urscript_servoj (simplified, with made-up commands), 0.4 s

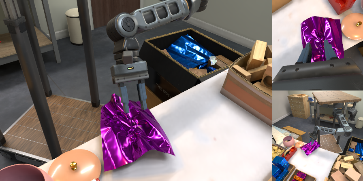R joints -1 83 97 123 -46 -75 107, 620 -463 117, 33 -50 -80, -83 -56 1, 40. Torso joints 238. Camera 778 -949 565, -24 76 -61, 95 30 0
servoj([-0.0198, 1.4507, 1.6867, 2.1539, -0.7999, -1.3038, 1.8745])
rq_move(148)
set_torso([0.238])

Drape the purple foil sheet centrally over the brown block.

servoj([-0.0724, 1.5442, 1.5705, 2.3115, -0.9552, -1.4017, 1.8268])
